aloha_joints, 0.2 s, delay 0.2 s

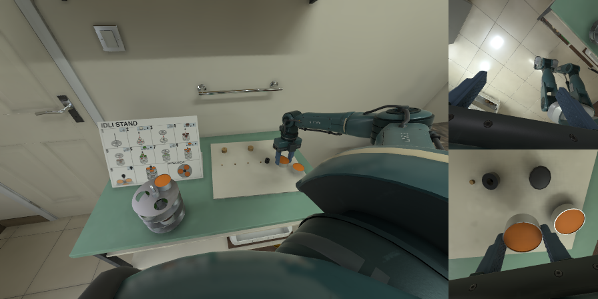R joints 63 81 -86 77 -86 76 14, 352 -563 85, -15 6 -99, -34 -94 0, 54. L joints 22 135 0 107 138 -99 12, 277 401 502, 0 0 -100, 0 -100 0, 110. Torso joints 421. Base. Head -34 41. Camera 99 -48 597, 62 -42 -66, -56 -83 0
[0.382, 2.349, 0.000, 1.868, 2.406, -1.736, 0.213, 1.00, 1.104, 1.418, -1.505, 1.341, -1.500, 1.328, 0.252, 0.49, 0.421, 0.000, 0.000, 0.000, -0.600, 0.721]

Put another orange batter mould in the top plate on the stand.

[0.382, 2.349, 0.000, 1.868, 2.406, -1.736, 0.213, 1.00, 1.148, 1.420, -1.448, 1.642, -1.561, 1.427, 0.531, 0.40, 0.421, 0.000, 0.000, 0.000, -0.598, 0.721]
